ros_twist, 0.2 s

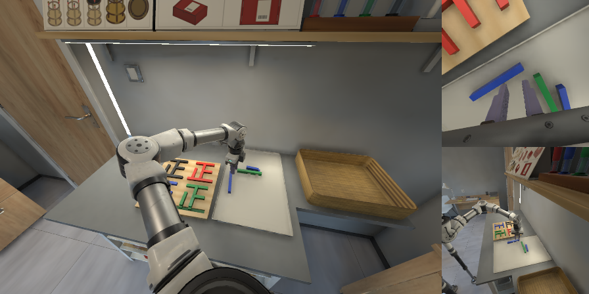R 767 -35 61, 0 0 -100, 91 -41 0, 24. Base. Head 3 38. Camera 256 4 599, 79 4 -62, 5 -100 0

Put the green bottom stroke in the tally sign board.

twist: {linear: {x: 0.105, y: -0.155, z: -0.014}, angular: {x: 0.01, y: -0.01, z: 0.86}}
gripper: {position: 0.024}
cmd_vel: {linear: {x: 0.000, y: 0.000}, angular: {z: 0.00}}
head: {pan: 0.00, tilt: 0.00}
